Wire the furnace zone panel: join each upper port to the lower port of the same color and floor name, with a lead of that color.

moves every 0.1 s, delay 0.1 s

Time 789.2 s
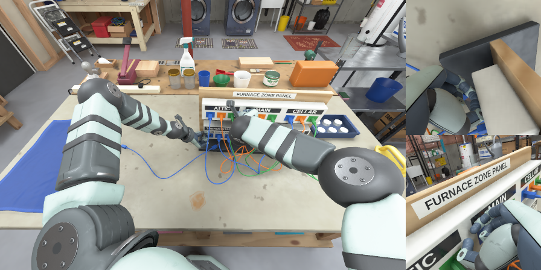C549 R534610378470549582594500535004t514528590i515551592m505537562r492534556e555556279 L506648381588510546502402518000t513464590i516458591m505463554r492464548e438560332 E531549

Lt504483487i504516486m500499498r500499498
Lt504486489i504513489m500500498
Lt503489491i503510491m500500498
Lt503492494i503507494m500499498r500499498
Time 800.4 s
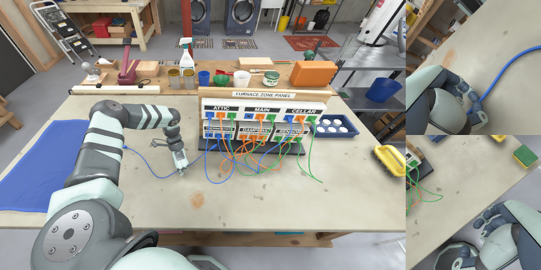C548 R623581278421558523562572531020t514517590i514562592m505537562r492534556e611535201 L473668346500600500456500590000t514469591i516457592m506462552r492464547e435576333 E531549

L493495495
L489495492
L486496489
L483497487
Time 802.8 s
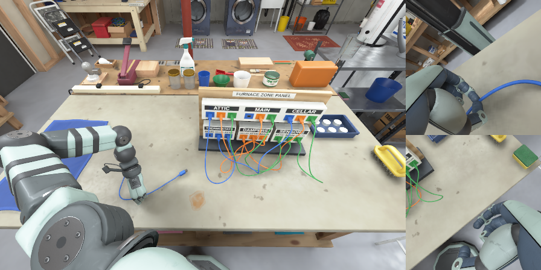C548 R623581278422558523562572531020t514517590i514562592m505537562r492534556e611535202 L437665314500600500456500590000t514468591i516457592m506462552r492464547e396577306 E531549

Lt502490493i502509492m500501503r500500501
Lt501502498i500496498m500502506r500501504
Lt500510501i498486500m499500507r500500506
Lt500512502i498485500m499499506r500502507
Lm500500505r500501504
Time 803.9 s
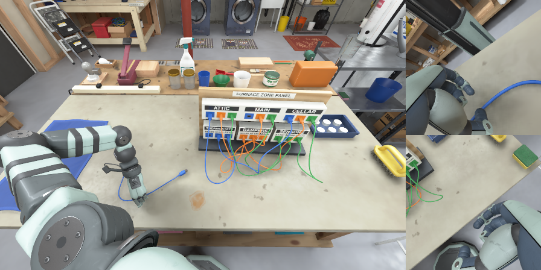C548 R623581278422558523562572531020t514517590i514562592m505537562r492534556e611535202 L437665314500600500456500590014t514480590i514442591m505464562r492466556e396577306 E531549

L499495498
L499492499
L499490499500501500500
L501488500500502500500
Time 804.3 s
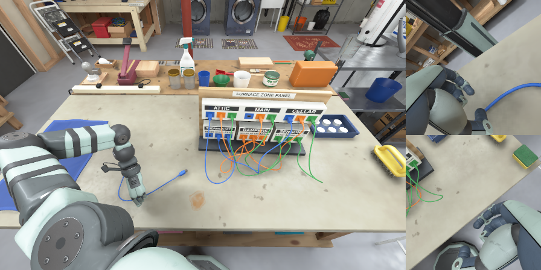C548 R623581278422558523562572531020t514517590i514562592m505537562r492534556e611535202 L437663314500600500456500590014t514480590i514442591m505463563r492466556e395577305 E531549

L502487501501503500500t500502500i500498500
L503490501502507501500t500504500i500497500
L504493501503510502500
L506495502504514503500
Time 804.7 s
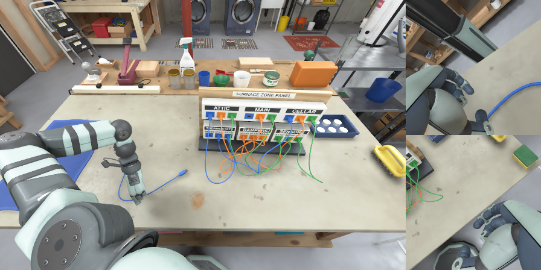C548 R623581278422558523562572531020t514517590i514562592m505537562r492534556e611535202 L438658315499600502464498593018t514482590i514440591m505463563r492466556e396576305 E531549

L508497503504516503500
L508499504504517503500
L508499504504518502500
L508499503505518502500
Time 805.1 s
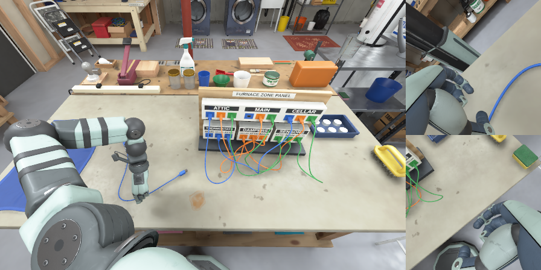C548 R623581278422558523562572531020t514517590i514562592m505537562r492534556e611535202 L441658317496599509488490599019t514483590i514439591m505463563r492466556e401573312 E531549

L508498503505517503500e520487518
L507498503505517503500e525480519
L507498504505518503500e525480518
L508499504505518503500e527482517
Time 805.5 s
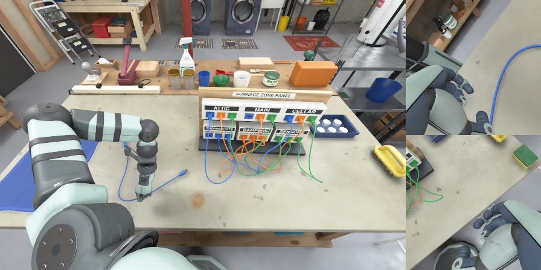C548 R623581278422558523562572531020t514517590i514562592m505537562r492534556e611536201 L445657319495598518516483597020t514483590i514439591m505463563r492466556e410568319 E531549

L508499503504517502500e531478516
L507498504504517502500e533477514
L507498504505517503500e530483512
L507499503505517503500e528491510
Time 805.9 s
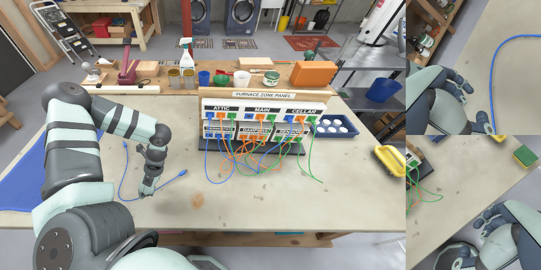C548 R623581278421558523562572531020t514517590i514562592m505537562r492534556e611535201 L448657321497597526542478588020t514483590i514439591m505463563r492466556e422558326 E531549

L507499503505518502500
L507499504505518502500
L507499504505518503500
L507499504504517503500
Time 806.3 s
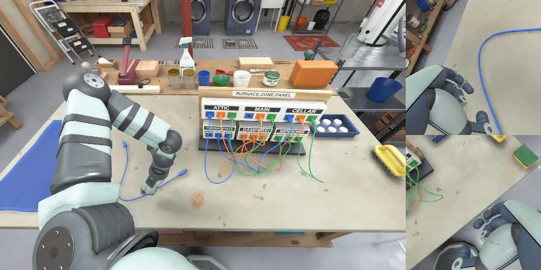C548 R623581278422558523562572531020t514517590i514562592m505537562r492534556e611535201 L452656323501594534565474572020t514483590i514439591m505463563r492466556e433555330 E531549

L507499504504517502500
L507499504505518502500
L507499504505518503500e534495503
L507499504505517503500e534494502
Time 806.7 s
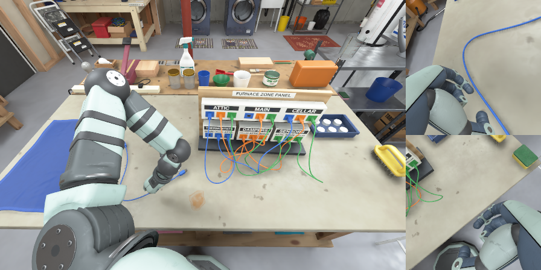C548 R623581278422558523562572531020t514517590i514562592m505537562r492534556e611535201 L455656326507592539582473550020t514483590i514439591m505463563r492466556e444554333 E531549

L507498504505517503500
L507498504505517503500
L507499504504518502500e528500498
L506500504504518502500e532498496
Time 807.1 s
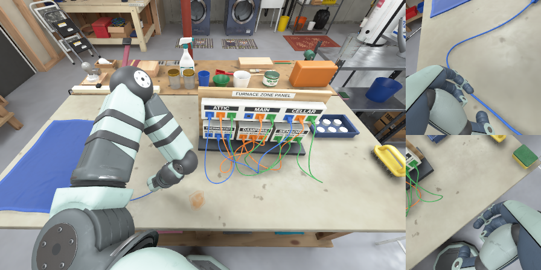C548 R623581278421557523562572531020t514517590i514562592m505537562r492534556e610535201 L459655328513589543594474524020t514483590i514439591m505463563r492466556e458553333 E531549

L506499505505517502500
L507498505505517503500
L506499504505518503500e533503493
L506499504505518502500e532503492
